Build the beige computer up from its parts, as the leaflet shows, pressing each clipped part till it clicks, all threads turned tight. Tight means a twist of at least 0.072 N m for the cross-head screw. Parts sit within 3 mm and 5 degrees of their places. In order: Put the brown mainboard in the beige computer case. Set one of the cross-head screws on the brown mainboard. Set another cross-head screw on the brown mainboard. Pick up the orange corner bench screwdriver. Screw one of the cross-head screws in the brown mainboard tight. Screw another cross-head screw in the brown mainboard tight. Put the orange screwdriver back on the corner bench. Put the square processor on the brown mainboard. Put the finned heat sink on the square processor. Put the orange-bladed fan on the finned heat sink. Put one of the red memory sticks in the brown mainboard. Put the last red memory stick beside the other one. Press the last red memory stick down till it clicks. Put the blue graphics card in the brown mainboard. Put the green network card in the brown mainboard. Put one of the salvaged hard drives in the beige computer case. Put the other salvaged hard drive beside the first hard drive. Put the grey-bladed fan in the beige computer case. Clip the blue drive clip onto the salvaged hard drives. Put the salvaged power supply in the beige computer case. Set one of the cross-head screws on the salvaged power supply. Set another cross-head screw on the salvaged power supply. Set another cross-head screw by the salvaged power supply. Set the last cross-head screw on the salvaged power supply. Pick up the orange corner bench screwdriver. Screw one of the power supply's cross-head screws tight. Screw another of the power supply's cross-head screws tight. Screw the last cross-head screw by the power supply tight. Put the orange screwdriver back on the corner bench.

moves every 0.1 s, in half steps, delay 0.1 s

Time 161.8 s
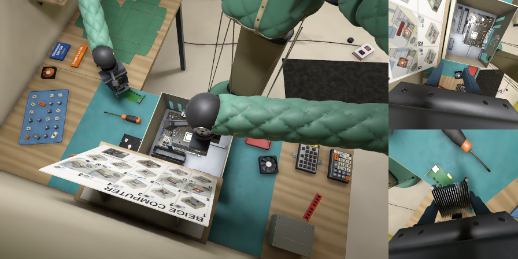C569 R411756406500600500416499446069e388652521 L507673304500600501530500595046e632596293

R591434441500544500500e490500418
R591432441500544500500e492502415
R590434442500542500500e496508413
R589434440500542500500e497508411 L506496499
R589436440498542499500e501504406
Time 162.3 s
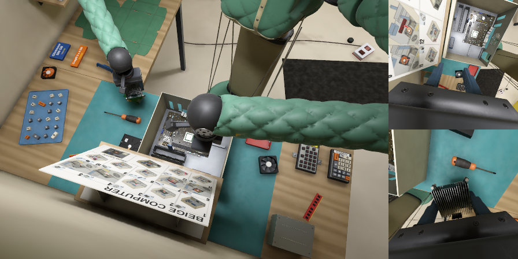C569 R433740390499600500401499483069e386652502 L508672304500600500530500595046e633596293

R591442441498542499500e504504401
R592446439500540500500e510506389
R593470437501536498500e517520386
R597494435500530500500e525532381
R592526439500520500500e531540386
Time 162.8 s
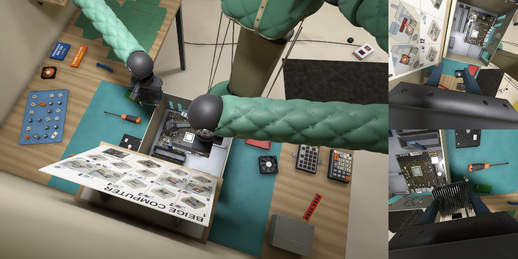C569 R457727373500600500402500520069e388653477 L508672303500600500530500595046e633596293

R586550445498512499500e536546397
R581572448498506499500
R572578454
R572582454
R569584455e552560424
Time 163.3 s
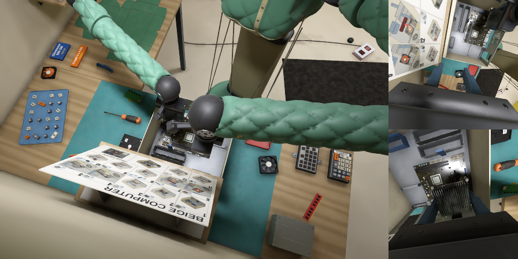C569 R479741358500600500405500531069e397666452 L508672303500600501530499595046e633596293

R560584461e550554433
R549580468
R530572484
R509558497
R498536503
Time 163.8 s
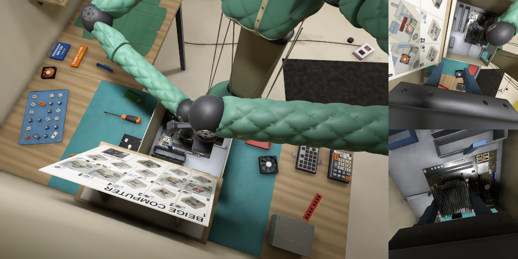C569 R494763348500600500405500531069e409680437 L508672303500600501530499595046e633596293

R498520506
R498506503
hold
hold
hold
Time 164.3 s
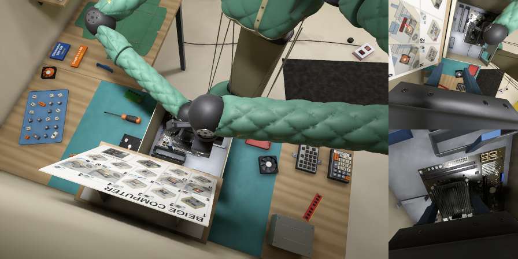C569 R493769348500600499405500530069e410683438 L508672303500600500530500595046e633596293

hold
hold
L498496506
R497496505 L497496508
L498496506
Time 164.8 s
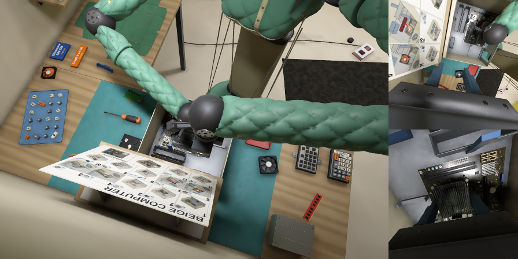C569 R493769348500600499405500530069e410683438 L508672303500600501530500595046e633596293

hold
hold
R499512502
R499528502e510512492
R498532503
R499522502499500502500
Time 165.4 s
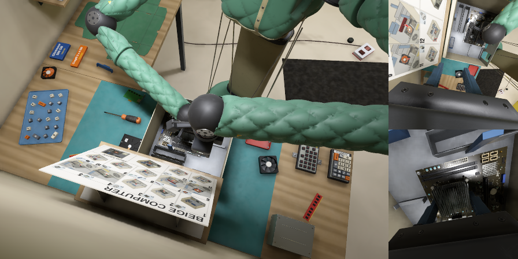C569 R493772348500600500405500530069e410684438 L508672303500600501530500595046e633596293

R499514502
R501510503
hold
hold
hold
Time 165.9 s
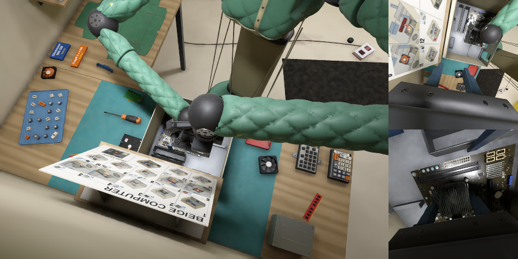C569 R493776348500600499405500530069e411686438 L508672304500600500530500595046e633596293

hold
R498502503
R498508503
R498512503
R498516503
R498520503
